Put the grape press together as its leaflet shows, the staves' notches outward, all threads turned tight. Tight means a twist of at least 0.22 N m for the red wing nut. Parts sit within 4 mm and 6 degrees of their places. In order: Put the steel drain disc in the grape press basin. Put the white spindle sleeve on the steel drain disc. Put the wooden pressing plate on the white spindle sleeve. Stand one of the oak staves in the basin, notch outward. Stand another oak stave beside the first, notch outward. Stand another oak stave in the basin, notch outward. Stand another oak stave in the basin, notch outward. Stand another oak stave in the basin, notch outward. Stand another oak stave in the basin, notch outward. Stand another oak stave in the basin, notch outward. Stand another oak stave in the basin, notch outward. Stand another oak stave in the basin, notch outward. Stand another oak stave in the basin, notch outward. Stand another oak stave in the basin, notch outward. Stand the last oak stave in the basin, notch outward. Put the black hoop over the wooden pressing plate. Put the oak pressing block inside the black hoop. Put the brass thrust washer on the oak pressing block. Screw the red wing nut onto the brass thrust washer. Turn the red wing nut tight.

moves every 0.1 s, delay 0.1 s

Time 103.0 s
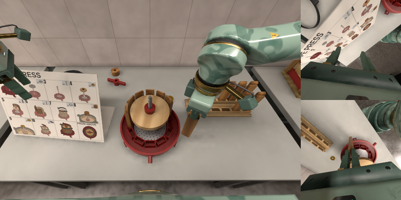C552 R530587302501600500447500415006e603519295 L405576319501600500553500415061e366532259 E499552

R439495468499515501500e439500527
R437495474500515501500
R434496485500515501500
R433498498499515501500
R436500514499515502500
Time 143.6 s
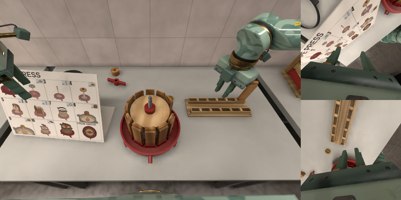C552 R568594334499600500548501412023e617520283 L405575319501600500553500415061e366532258 E499552

R559506531501518499500
R559505531501518499500
R559505530500517499503
R557505530500517499500
R549507526501515499500
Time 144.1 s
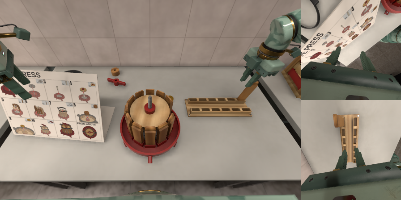C552 R600597350499600500518500402025e619525282 L405575319501600500553500415061e366532258 E499552

R538509521501511499500
R524513513501507499500
R510516506
R501516502
R499514501
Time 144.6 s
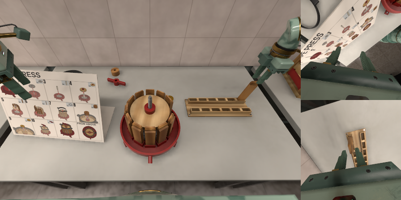C552 R617603359499600500500500400026e614531288 L405575319501600500553500415061e366532258 E499552

R499510500501500500473
hold
R500501500
hold
hold
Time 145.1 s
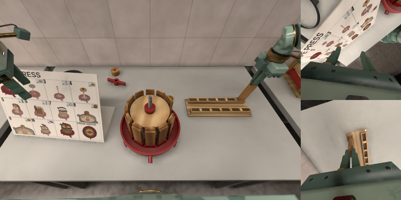C552 R617607360499600501500501400007e614534289 L405575319501600500553500415061e366532259 E499552

hold
R500492500
R499482500
R496471498500498500500
R490466494500495500500
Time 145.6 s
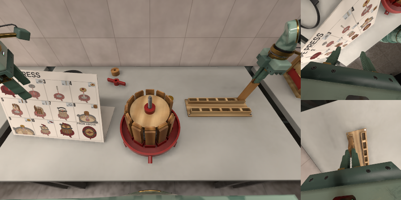C552 R616602359499600501500501400007e614532288 L405575319501600500553500415061e366532258 E499552

R473472487499487500500e508478489
R456483480499479500500e507480488
R446490475499474500500
R443494473499472500500
R442495473499471501500
